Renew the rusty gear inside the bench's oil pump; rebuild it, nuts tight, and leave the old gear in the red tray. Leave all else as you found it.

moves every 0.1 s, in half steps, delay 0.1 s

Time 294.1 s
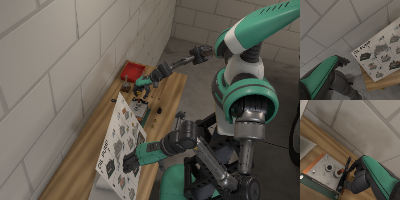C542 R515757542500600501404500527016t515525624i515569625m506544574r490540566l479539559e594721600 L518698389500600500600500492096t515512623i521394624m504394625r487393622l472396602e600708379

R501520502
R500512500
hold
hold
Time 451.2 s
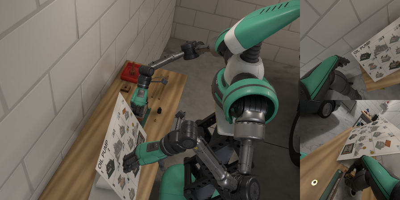C542 R517763516500600501488501401005t514532624i518561625m506544566r491541558l479540553e579712597 L518698389500600500600500492096t515512623i521394624m504394625r487393622l472396602e600708379

R502496499497462499500t502512497i500491497m500500504r499500504l500499504
Rt502519494i502483494m500500498r500501499l500501499
R500498500500502500500t502519494m500500497r500500497l501501497
R500500500500530500500m500500497r500500497
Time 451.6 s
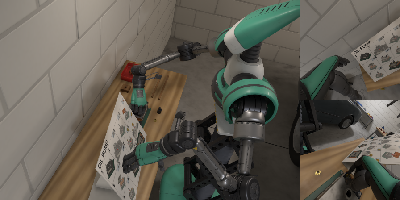C542 R517763516500600500514500401001t515535624i516558624m506543570r490540562l478540557e574711592 L518698389500600500600500492096t515512623i521394624m504394625r487393622l472396602e600708379

R500500500502570499500i503485495m500500497r500500497l500501498
R502500499502598499500m500500497l500500498
R501500497500606500500m500500497r500501497l500500498
R501500497498608501500m500500497l500501498
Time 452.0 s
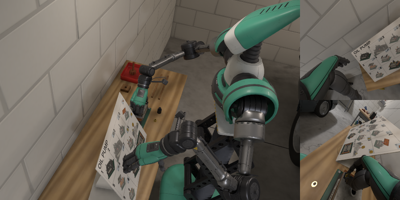C542 R517763516501600501465502406000t515535624i517558624m506544567r490540559l479541554e579712597 L518698389500600500600500492096t515512623i521394624m504394625r487393622l472396602e600708379

R499500498499608503500t503516494i501487494l500500498
R498500497499580503500t501507498i500494498m500500499l501500500
R498500497501540502500t501500500i500501500m500500502r500499501l500499501
Rt500497500i500504501r500499502l500500502
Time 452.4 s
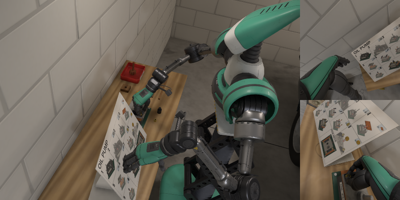C542 R517763515500600500417500445000t513535624i517556624m507544565r490541558l479541552e586717598 L518698389500600500600500492096t515512623i521394624m504394625r487393622l472396602e600708379

R498500501502502499500t501497500i500504501
Rm500500501
Ri500501500
Rt501500500
hold
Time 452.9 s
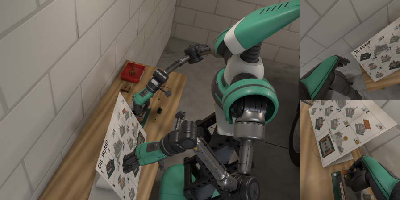C542 R517763515500600501416501446005t514531624i517560625m507544567r490540559l478541554e586718597 L518698389500600500600500492096t515512623i521394624m504394625r487393622l472396602e600708379

hold
R500500500500484500500
R500500500500462500500
R501500502500436500500
R501500502500418500500
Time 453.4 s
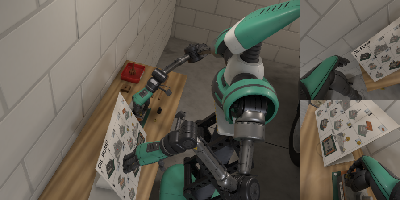C542 R517763515500600501423501437006t514531624i517560624m507544567r490540559l478541554e585716598 L518698389500600500600500492096t515512623i521394624m504394625r487393622l472396602e600708379

R501498502499408498500t500499500i499501500m500500502r500500502l500500501
R501498502499404498500i499502501m500499503r500501503l501498503
R500498500497406499500m500499503r500500503
R500498500497412499500t501500501i499502501m500500506r500500505l500499504
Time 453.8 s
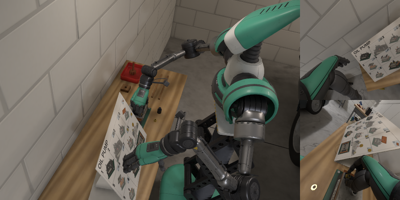C542 R517763516500600502473502404007t514531624i516562625m507543569r490540561l478540555e579711598 L518698389500600500600500492096t515512623i521394624m504394625r487393622l472396602e600708379

R502498499500440500500t501504500i500496500l500500503
R502500499500472500500t501505500i500495500
R501500502t500504499i500496499m500501501
R501500502500502500500t501509497i501492497m500500498r500500498l500500499
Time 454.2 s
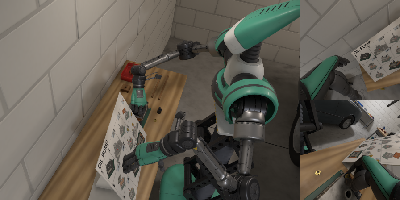C542 R517763516500600501516501401004t515532624i516560626m507543574r490540566l479539559e573710592 L518698389500600500600500492096t515512623i521394624m504394625r487393622l472396602e600708379

R501500502500530500500t501516494i502486494m500500497r500500497l500500497
R500500500500564500500t502519493i503482493m500500497l501500497
R500500500500590500500m500500497r500500497
R500498500500596500500t502513496i502488496l501500498
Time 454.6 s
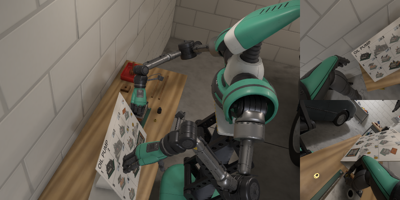C542 R517763516501600501496501400001t515535623i516558624m507543572r490540563l479539557e576711595 L518698389500600500600500492096t515512623i521394624m504394625r487393622l472396602e600708379

R500498500498572501500t501506498i501495498m500500499r500500499l500500499
R499498498498536501500t501499500i500502500m500500502r500500501l499500501
R499500498t500496501m500500502r500500502
Rt501496501i499504501
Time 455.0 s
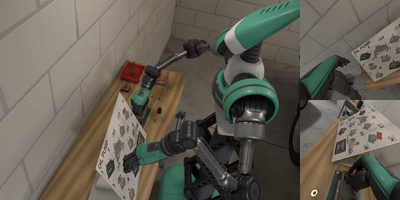C542 R517763516500600500449500414000t514536623i516556624m507544571r490540562l479539556e582712600 L518698389500600500600500492096t515512623i521394624m504394625r487393622l472396602e600708379

R502500499502500499500t501498500
hold
Ri500501500
hold
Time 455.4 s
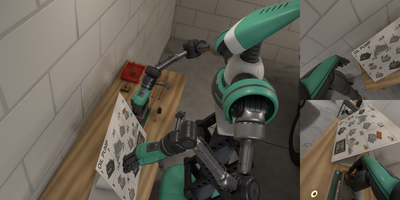C542 R517763515500600501448501414004t515532624i516560625m507544572r490540563l478539557e582712600 L518698389500600500600500492096t515512623i521394624m504394625r487393622l472396602e600708379

hold
R498500501500490500500
R498500501500474500500
R501500502500456500500
R501500502500446500500t500499501i499502501m499500502r500500503l501500503
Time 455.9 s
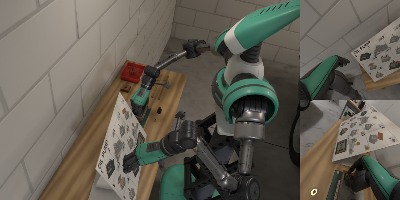C542 R517763516500600501455501411005t515532624i516560625m507544572r490540563l478539557e581711600 L518698389500600500600500492096t515512623i521394624m504394625r487393622l472396602e600708379

R500500500498458501500t500502501i500498501
Rt500503501i499502501
Rt500502499i500497499
R502498499502502499500t501510497i502489496m500500498r500500498l500500498
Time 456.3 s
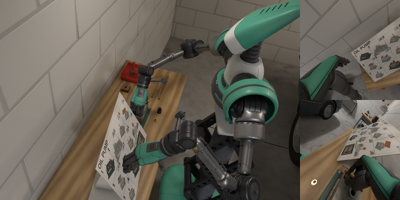C542 R517763516500600500481500402004t515533625i516561626m506544574r490540566l479539560e578710598 L518698389500600500600500492096t515512623i521394624m504394625r487393622l472396602e600708379

R500500500502528499500t500502499i500497499m500499500r499500500l500500499
R500500500500564500500t501508498i501492498m500500499r500500499l500500499
R501500502500590500500t502516495i502486495m500500497r500500497l500500498
R502500499500596500500t502517494i503484494m500500497r500500498l501500498
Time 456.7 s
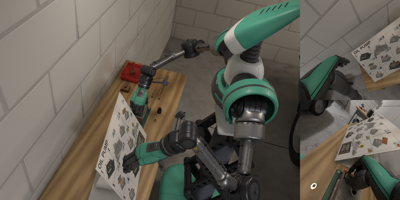C542 R517763516500600501461501408000t515535624i516558625m506543574r490540566l479539559e580711599 L518698389500600500600500492096t515512623i521394624m504394625r487393622l472396602e600708379

R500498500498572501500t502507498i501493498m500499500r500500499l500500499
R498498501498536501500t504499500i499500500m500500502r500500502l500500502
Rt505498500i499501499l500500502
R497500502502504499500t504498500i499501499
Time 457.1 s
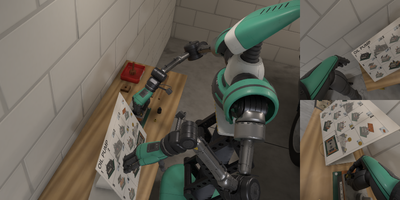C542 R517763515500600500423500436001t510534624i516559625m506543572r490540564l479539558e585714600 L518698389500600500600500492096t515512623i521394624m504394625r487393622l472396602e600708379

Rt502499500i500501500m500500501
Ri500501500
hold
Ri500501500
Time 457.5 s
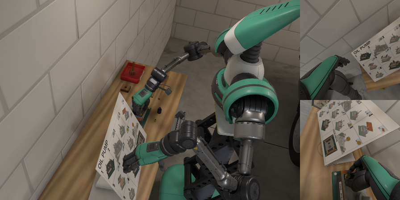C542 R517763516500600501422501438006t514531624i516561625m506544574r490540565l479539559e584715600 L518698389500600500600500492096t515512623i521394624m504394625r487393622l472396602e600708379

R502500499500498500500
R502500499500476500500
R502500499500444500500
R501500502500418500500t500501500
R501500502500404500500t501500500r500500501l500500501
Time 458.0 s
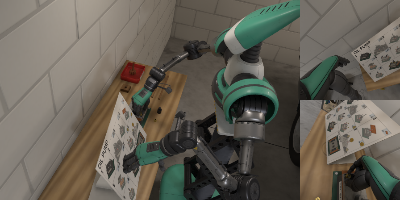C542 R517763515501600501434501425006t515532624i516561625m506544574r490540565l479539559e583713600 L518698389500600500600500492096t515512623i521394624m504394625r487393622l472396602e600708379

R500498500498424501500t500504500i500497500
Rt501503499i500497499
Rt501507498i501493498m500500498r500501498l500500498
R501500502499502498500t500499500i499501500m500500499r500500499l501500500
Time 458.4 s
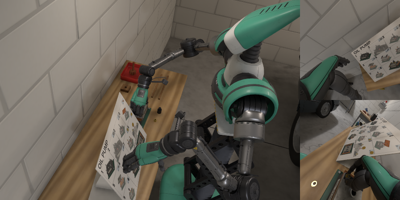C542 R517763516500600501477501403003t515533624i516559625m506544574r490540566l479539560e578709599 L518698389500600500600500492096t515512623i521394624m504394625r487393622l472396602e600708379

R500500500499528498500t500502500i500498500
R500500500500564500500t501510497i501491497m500500498r500500498l500500499
R502500499500588500500t502518494i503483494m500500497r500500497l500500497
R502500499500596500500l500500498
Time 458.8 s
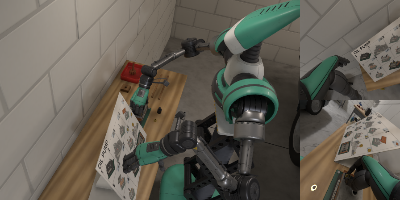C542 R517763516500600501458501409000t515536623i516557624m506544573r490540565l479539559e580710600 L518698389500600500600500492096t515512623i521394624m504394625r487393622l472396602e600708379

R499500498500572500500t502505499i501495499m500499500r500500501l501500500
R499500498500536500500t502497501i499502500m500500502r500500502l500500502
R497500499501512502500t502497500i499503500
R498502501t500497500i499504500r500500501
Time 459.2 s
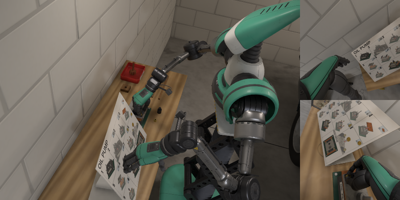C542 R517763515501600500421500439000t515536623i517555624m506543571r490540564l479539558e584714600 L518698389500600500600500492096t515512623i521394624m504394625r487393622l472396602e600708379

Rt500498500m500500501
Ri500502500
Rt500499500
Ri500502500
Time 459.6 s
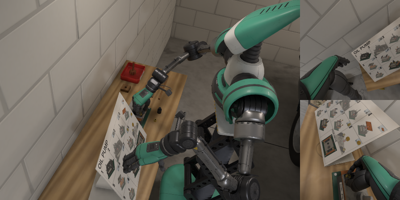C542 R517763515500600501420500441004t515533624i516560624m506544573r490540565l479539559e584714600 L518698389500600500600500492096t515512623i521394624m504394625r487393622l472396602e600708379

Rt500499501i499502501r500500501
Rt500499501i499502501m500500501
R500498500
R500484500t500499500i500501500
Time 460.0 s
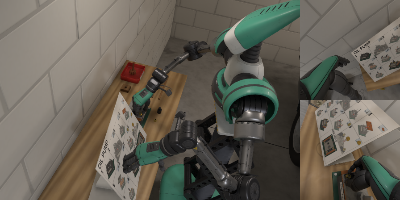C542 R517763515500600501420500441007t515531624i516563625m507544573r490540566l479539559e584714600 L518698389500600500600500492096t515512623i521394624m504394625r487393622l472396602e600708379

R500466500
R497452514500492500500t500497500i500503500
R494448535500482500500
R489446560500470500500
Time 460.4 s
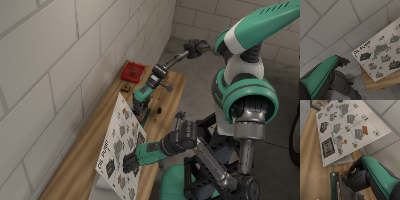C542 R517756517500600501422500438009t515530624i516564625m506544574r490540566l479539559e583712601 L518698389500600500600500492096t515512623i521394624m504394625r487393622l472396602e600708379

R486448578501460497500
R483460592499452498500
R481478599499448498500
R481510596500448500500
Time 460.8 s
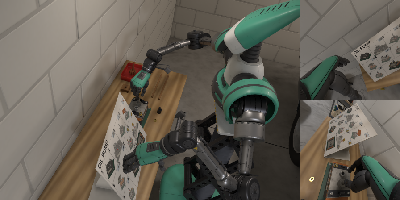C542 R514747533500600501443501418011t515528624i515565625m506544574r490540566l479539559e586702609 L518698389500600500600500492096t515512623i521394624m504394625r487393622l472396602e600708379

R484538589500452500500
R487560583500454500500
R485568579500456500500
R485574572500460500500
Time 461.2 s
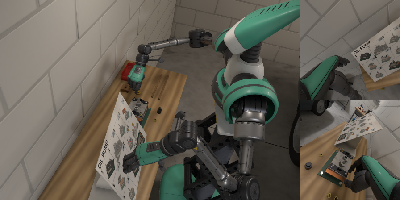C542 R511755551500600501473501404011t515528624i515565625m506544574r490540566l479539559e589701611 L518698389500600500600500492096t515512623i521394624m504394625r487393622l472396602e600708379

R488580563500466500500
R493574548500474500500
R496560534501480502500
R497540521503488501500
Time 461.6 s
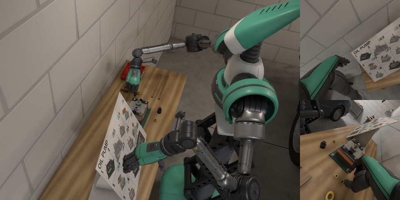C542 R509771563501600500495500400011t515528624i515565625m506544574r490540566l479539559e585706607 L518698389500600500600500492096t515512623i521394624m504394625r487393622l472396602e600708379

R498524508
R498510501
hold
hold
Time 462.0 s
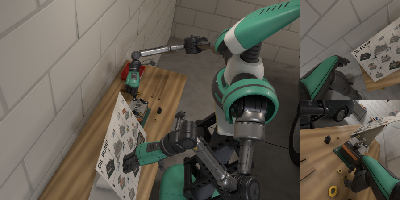C542 R508775565501600501499501400011t515528624i515565625m506544574r490540566l479539559e583708604 L518698389500600500600500492096t515512623i521394624m504394625r487393622l472396602e600708379

R500510500
R497520499498500501500
R497524499
R499518498
R500514500
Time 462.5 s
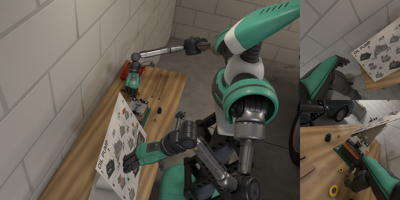C542 R508778565501600500499500400011t515528624i515565625m506544574r490540566l479539559e583709603 L518698389500600500600500492096t515512623i521394624m504394625r487393622l472396602e600708379

R500510500
R500506500
hold
Rt500504500i500498500
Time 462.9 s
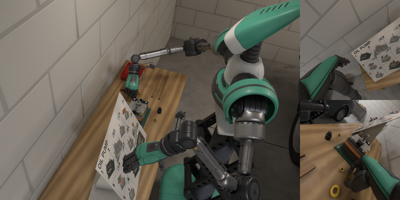C542 R508781565501600500499500400011t515528624i515565625m506544574r490540566l479539559e582710602 L518698389500600500600500492096t515512623i521394624m504394625r487393622l472396602e600708379

Rt500506500i500496500
Ri500496500
Rt500506500i500495500
Rt500505500i500495500
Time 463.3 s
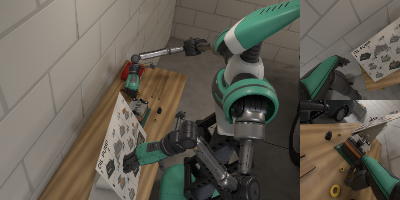C542 R508781565501600501499501400006t515532625i515562625m506544574r490540566l479539559e582710602 L518698389500600500600500492096t515512623i521394624m504394625r487393622l472396602e600708379

Rt501506498i501496499
Rt501513496i501490497m500500498r500500498l500500498
Rt502518494i503485494m500500497r500500497
R500500500t502518494i503484494m500500497l501500497
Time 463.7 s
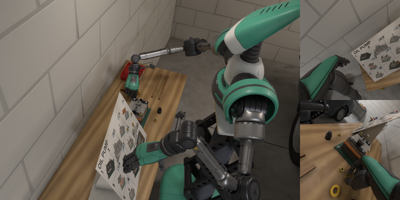C542 R508781565501600501499501400001t515535624i516559625m506544573r490540565l479539558e582710602 L518698389500600500600500492096t515512623i521394624m504394625r487393622l472396602e600708379

R500496500t502517494i503484494m500500497r500500497
R500490500m500500497r500500497l501501498
R500480500m500500497l500500498
R500476500m500500497r500500497l500500498
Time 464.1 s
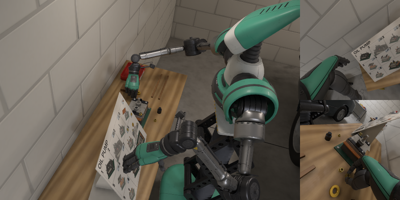C542 R508780565501600500499500400000t515536624i517558625m507544569r491540561l479540555e583709602 L518698389500600500600500492096t515512623i521394624m504394625r487393622l472396602e600708379

R500480500
R500486500m500500497r499501497l500501498
hold
Rm500500497l500501498
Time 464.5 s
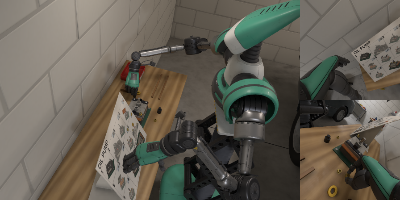C542 R508776565500600500498500400000t515536624i517558625m507544566r490540558l479540553e583708603 L518698389500600500600500492096t515512623i521394624m504394625r487393622l472396602e600708379

hold
Rm500501498r500501499l500501499
R502496499
R501482494
R500462486500498500500t503516495r500501499
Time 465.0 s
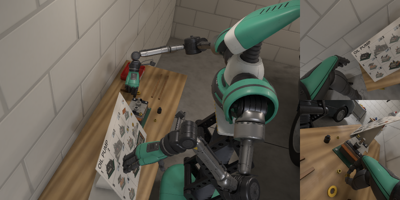C542 R508775565501600500499500400001t515536624i517558625m507545563r490542557l478541551e583708604 L518698389500600500600500492096t515512623i521394624m504394625r487393622l472396602e600708379

R500440467500494500500e493480507
R499426451497490499500e485478503
R499426436496488501500e480482494
R501438428496486501500
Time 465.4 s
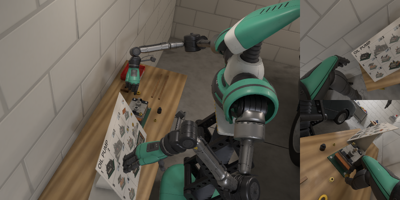C542 R508763557500600499503499400001t515536624i517558625m507545563r490542556l478541551e582705605 L518698389500600500600500492096t515512623i521394624m504394625r487393622l472396602e600708379

R501466435497488499500
R502496451497492499500
R500512474497496499500
R501514490
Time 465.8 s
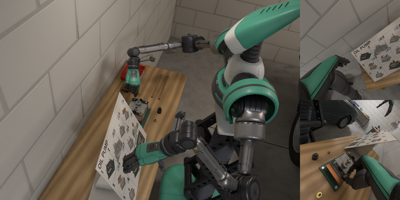C542 R508758545500600497510497401001t515536624i517558625m507545563r490542556l478541551e578704601 L518698389500600500600500492096t515512623i521394624m504394625r487393622l472396602e600708379

R500510500
hold
R500500500
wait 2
R500502500t503517494i502483493r500501500
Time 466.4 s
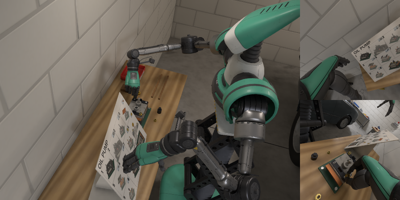C542 R508759545501600497511497401001t515536624i517558625m507545563r490542556l478541551e577705600 L518698389500600500600500492096t515512623i521394624m504394625r487393622l472396602e600708380

R500506500
R500510500
R500512500500508500500i503484494
R502510499504548499500t502515495i503485495
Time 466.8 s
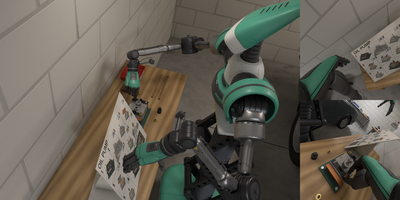C542 R508761545501600497510497401001t516536624i516558625m507545563r490543556l478541551e577706600 L518698389500600500600500492096t515512623i521394624m504394625r487393622l472396602e600708380

R503506498509590499500t501514495i502486495
R506504498506608498500i501487495
R505504497502608499500t502512496i501488496
R502504496500606500500t503511496i502489496e554530513
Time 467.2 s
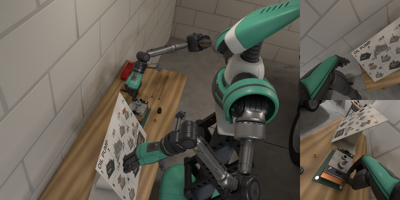C542 R508762544501600501453501412001t514536624i516558625m507545563r490543556l478541551e586705607 L518698389500600500600500492096t515512623i521394624m504394625r487393622l472396602e600708380

R499504496498608501500t504511497e553574479
R501504497498614501500e543590456
R500502500500620500500t505517495i502486495
R500502500502624499500t506519493i503483493
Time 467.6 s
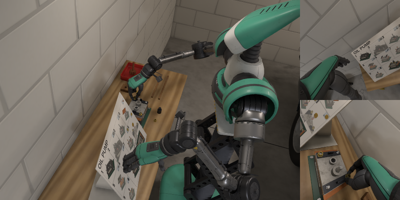C542 R508762544501600500405501469001t514535624i516558625m507545563r490543556l478541551e596716606 L518698389500600500600500492096t515512623i521394624m504394625r487393622l472396602e600708379

R498502501503626501500
R499502498503604501500t502510497i501490497
R499502498503560501500t499501500i500499500
Rt499499500i500501500
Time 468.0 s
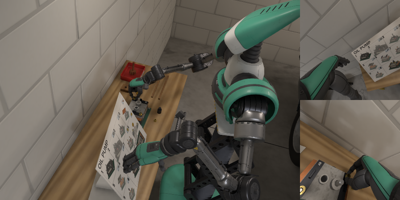C542 R508761544500600500410500543001t514535624i516558625m507545563r490543556l478541551e593728591 L518698389500600500600500492096t515512623i521394624m504394625r487393622l472396602e600708379

Rt500498500i500502500
R500502500500478500500t501498500i500502500
R500502500500432500500t500498500i499503500
R503502501500394500500t500497500i499503500
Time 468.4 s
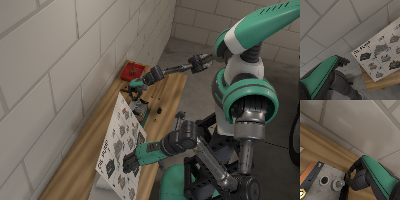C542 R507762544500600501407500537005t514533625i516561625m507545563r490543556l478541551e593729589 L518698389500600500600500492096t515512623i521394624m504394625r487393622l472396602e600708379

R504500502500380500500t500496500i500501500
R505500504498380501500t499495500
R502500503498386501500t498494501e489438550
R499498503498392501500t499497500m500500501r500500501l500500501
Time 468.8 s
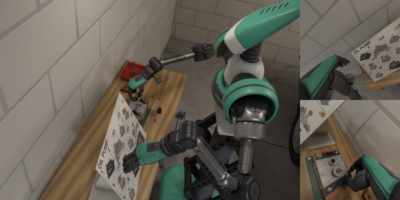C542 R508762544501600502410502457009t514530624i516562625m507545563r490543556l478541551e597718604 L518698389500600500600500492096t515512623i521394624m504394625r487393622l472396602e600708379

R499496503497394499500t500499500
R498498501497392499500t500501500
R498498501497386499500
R500498500497384499500t501503500i499500500m500499509r500497508l501498507
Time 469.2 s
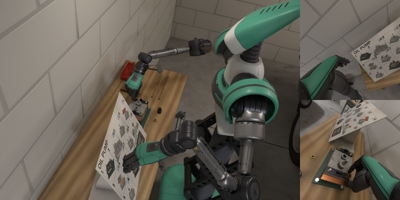C542 R508763544501600502463502407010t514529624i516563625m507545564r490543557l478542552e590712605 L518698389500600500600500492096t515512623i521394624m504394625r487393622l472396602e600708379

R500496500497418499500t501506500m499499511r500497509
R499496498500462500500t501506500l501498506
R500498500500492500500t501502499i500497499
R503498501500504500500t501506498i501492498m500500499r500500499l500500499
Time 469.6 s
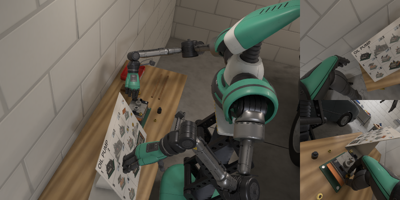C542 R508762544500600501510501400005t515533625i515563625m506544574r490540566l479539559e579711598 L518698389500600500600500492096t515512623i521394624m504394625r487393622l472396602e600708379

R503500501500540500500m500500497r500501498
R500502500502584499500t501506498r500500497l500500498
R500500500500610500500t501507498i501495499m500500497r500500497l500501498
R502500499498616501500t501508498i501493498m500500497r500500497l501501498e571516532
